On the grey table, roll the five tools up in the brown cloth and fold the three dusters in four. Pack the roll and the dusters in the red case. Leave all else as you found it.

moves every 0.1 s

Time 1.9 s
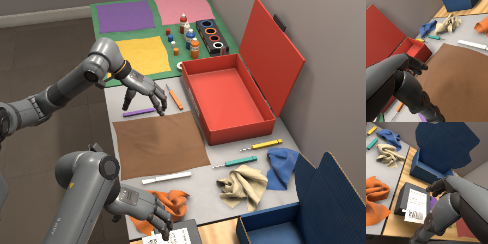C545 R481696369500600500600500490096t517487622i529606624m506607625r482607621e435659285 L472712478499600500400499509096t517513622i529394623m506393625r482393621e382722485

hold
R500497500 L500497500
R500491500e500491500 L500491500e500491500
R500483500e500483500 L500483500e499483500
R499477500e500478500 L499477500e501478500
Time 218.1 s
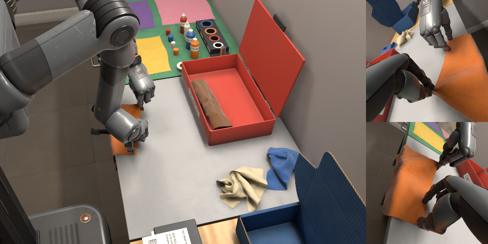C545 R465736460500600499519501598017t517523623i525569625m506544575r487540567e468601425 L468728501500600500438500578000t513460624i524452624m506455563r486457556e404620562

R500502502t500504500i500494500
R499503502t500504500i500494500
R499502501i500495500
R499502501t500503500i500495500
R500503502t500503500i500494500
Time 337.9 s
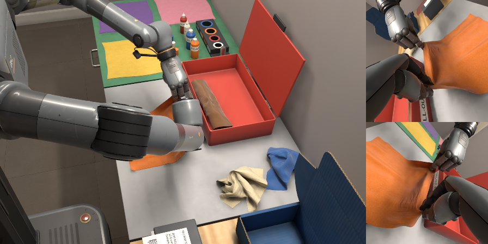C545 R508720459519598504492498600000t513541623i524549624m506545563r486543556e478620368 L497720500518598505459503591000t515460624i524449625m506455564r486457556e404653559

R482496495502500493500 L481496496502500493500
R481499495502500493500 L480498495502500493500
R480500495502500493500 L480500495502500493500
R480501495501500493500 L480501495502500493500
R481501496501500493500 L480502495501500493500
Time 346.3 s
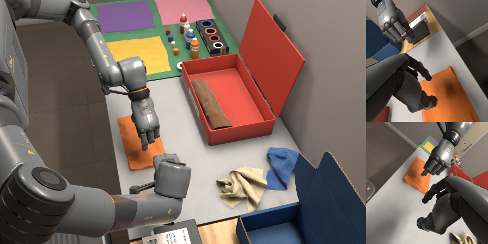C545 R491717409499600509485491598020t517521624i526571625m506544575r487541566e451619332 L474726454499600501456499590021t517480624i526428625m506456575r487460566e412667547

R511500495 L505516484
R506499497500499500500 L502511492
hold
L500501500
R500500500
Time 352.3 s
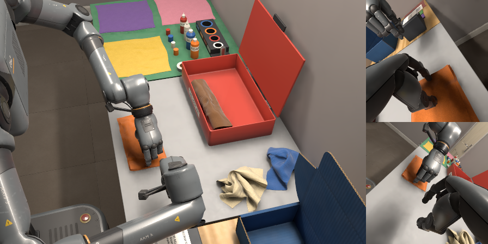C545 R495717408499600509483491598020t517521624i526571625m506544575r487541566e433667331 L476736449500600500456500590021t517479624i526428625m506456575r487460566e414673541

L499503502t500494500i499504500
L499503504
L499503505t500495500i499505500
L499503505t500495500i499505500
L499503506t500496500i500505500
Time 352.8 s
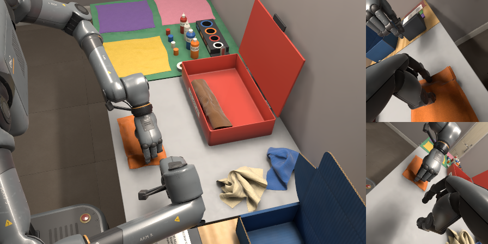C545 R495717408499600509483491598020t517521624i526571625m506544575r487541566e433667331 L476736451500600500456500590010t517471624i525434625m506456575r487460566e413672542

L499504506t500495500i500505500
L499503505t500495500i500505500
L498503505t500495500i500505500
L499504504t500495500i500505500
Lt500495500i500505500
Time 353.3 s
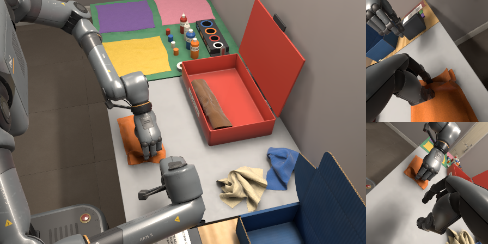C545 R495717408499600509483491598020t517521624i526571625m506544575r487541566e433667331 L475736452500600500456500590000t517464624i525441625m506456575r487460566e412672543

Lt500495500i500505500
Lt500495500i500505500
L500503502t500494500i500506500
Lt500493499i500501499
Li500505499
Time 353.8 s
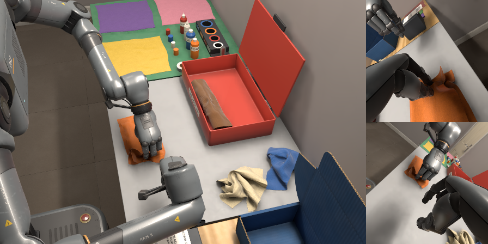C545 R495717408499600509483491598020t517521624i526571625m506544575r487541566e433667331 L475736453500600500456500590000t516460625i524444626m506456575r487460566e412671544

Lt501491497i499510497m500500499r500500499
Lt502488496i499514496m500500497r500500497
Lt502487496i499514495
Lm500500497r500500497
Lm500500497r500500497
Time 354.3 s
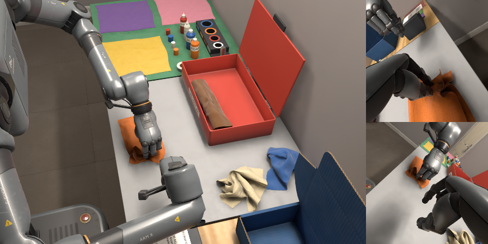C545 R495717408499600509483491598020t517521624i526571625m506544575r487541566e433667331 L475736453500600500456500590000t515459624i524446626m506456571r487460563e412671544

Lt503486496m500500497r500500497
Li499514495m500500497r500500497
L499503501m500500497r500500497
L499501501m500500497r500499498
L500497502m500500497r500499498
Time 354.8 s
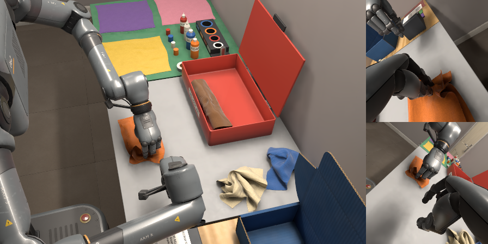C545 R495717408498600509483491598020t517521624i526571625m506544575r487541566e433667331 L475735453500600500456500590000t515459625i524446626m506456566r487459558e412671544

L500491503t503486496i499515495m500500497r500499499
L499485504m500499498r500499499
L498482508496500498500t504485496r500499499
L496481512492500496500t504484495r500499499
L494484517491500496500i499513495r500499499
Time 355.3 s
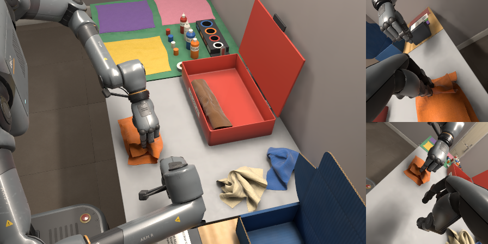C545 R495717408498600509483491598020t517521624i526571625m506544575r487541566e433667331 L474727457504600493456508589000t514459625i524448625m506455564r487458556e408668549

L494487520491500496500
L494491519491500496500
L495494517492500496500
L497497512494499497500
L498499507496500499500
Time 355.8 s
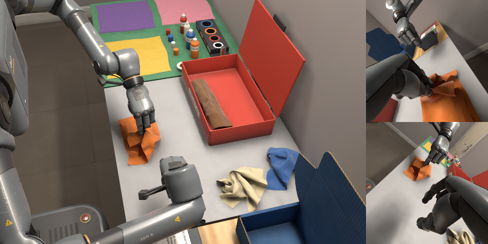C545 R495717408498600509483491598020t517521624i526571625m506544575r487541566e433667331 L472723465510597479456523587000t514459625i524448625m506455564r486457556e397662558

L499500504
hold
hold
hold
hold
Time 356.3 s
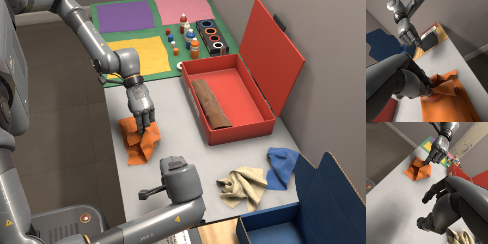C545 R495717408498600509483491598020t517521624i526571625m506544575r487541566e433667331 L472723466510597478457524587000t514459625i524448625m506455564r486457556e396661558

L501501497501500500500
L502502494503500501500
L503504490505500503500
L504506486507500503500
L505508484508500504500
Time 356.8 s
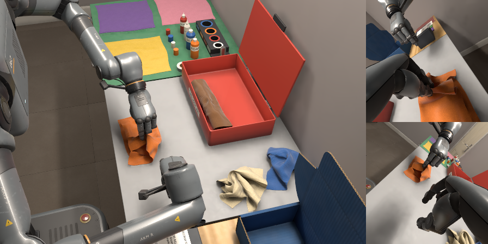C545 R495717408498600509483491598020t517521624i526571625m506544575r487541566e433667331 L473725461506599487456515589000t514459625i524448625m506455564r486457556e401664555

L505511483509500504500
L505513482508500504500
L505513484507500503500
L503513487505500502500
L502512489504500501500
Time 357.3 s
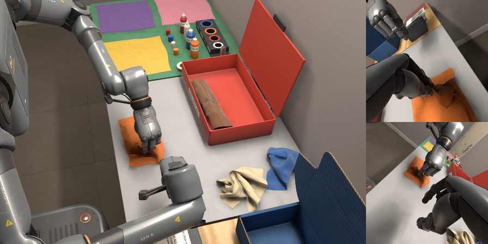C545 R495717408498600509483491598020t517521624i526571625m506544575r487541566e433667331 L475733453500600500456500590000t513459625i524448625m506455564r486457556e411670545

L501509493
L501505497
L500503499
hold
L500500500
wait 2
L501500499t504493498i500504498m500501502r500501503
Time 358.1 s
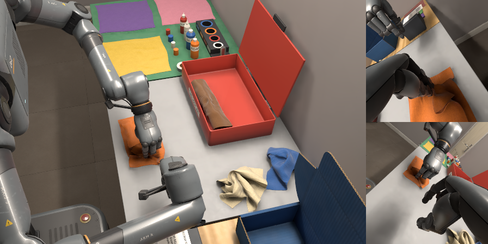C545 R495717408498600509483491598020t517521624i526571625m506544575r487541566e433667331 L476735452499600501456499590000t513459625i524449625m506455564r486457556e413672543

L501500497t503510500i501489501m500500506r500501505
L501499496t504517499i502479501m500502508r500503507
L501499496t503520499i502477500m500501508r500502507
L501498496t501516499i502485499r500500506
L501498496t500508500i501495499m500499503r500499503
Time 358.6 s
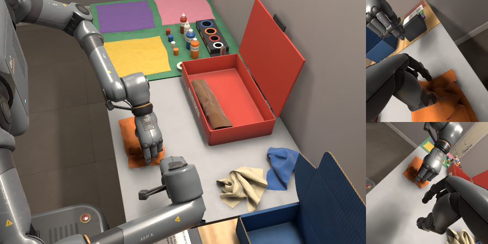C545 R495717408498600509483491598020t517521624i526571625m506544575r487541566e433667331 L476734450499600501456499590021t517478624i526426626m506457574r487460565e414672541

L501496496t500503500
L500495497
L500494497
L500493498
L500494498
